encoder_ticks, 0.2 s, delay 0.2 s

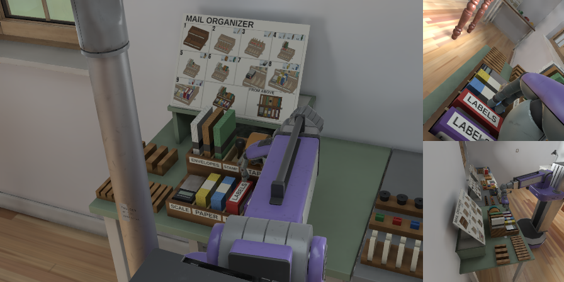R joints -9 83 38 42 -79 -88, 546 210 924, 1 8 -100, -1 100 8, 47, tips 15 17 122, 24 79 123, 7 79 123, -8 29 69, -17 30 61. Torso joints 676. Base. Camera -569 -230 1822, 75 38 -54, 41 -91 -7
1943,2996,38,2523,1154,1045,47,15,17,122,24,79,123,7,79,123,-8,29,69,-17,30,61,676,0,0,2048

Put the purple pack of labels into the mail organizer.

1919,3092,39,2513,1098,1128,60,15,11,122,24,85,123,7,85,123,-9,31,77,-17,31,68,676,0,0,2048
